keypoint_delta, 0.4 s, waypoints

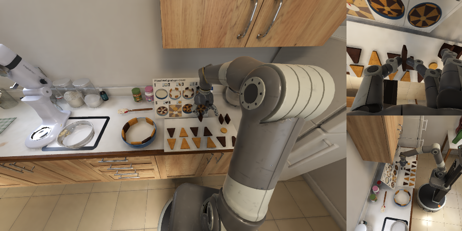R 185 561 544, 5 100 2, 98 -5 18, 8, tips 0 -17 175, 30 100 174, 0 14 178, -30 101 174. Base. Head 11 47. Camera 695, 0 73 68, 100 0 0

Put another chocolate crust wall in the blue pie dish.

R399500465508501498490501502t500507497i500498501m500489495r500494503 B500500501 E500500
